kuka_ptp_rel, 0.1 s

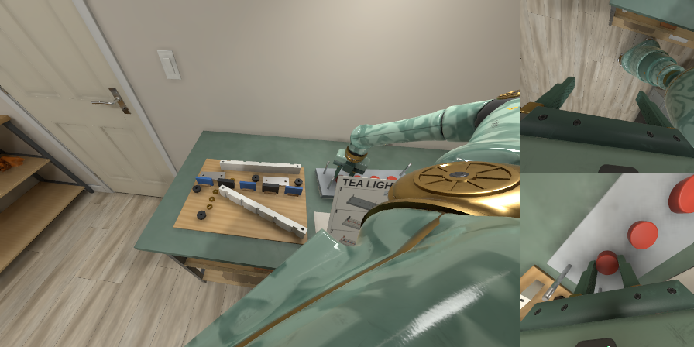R joints 55 94 -92 91 107 -57 81, 265 -599 910, 0 0 -100, -93 -36 0, 37. L joints 109 68 -87 127 148 -124 59, 344 290 1197, 0 0 -100, -70 -72 0, 110. Torso joints 429. Base. Head -37 49. Camera 100 -47 1464, 53 -40 -75, -60 -80 0

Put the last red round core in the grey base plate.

R: GRIP(52.5)
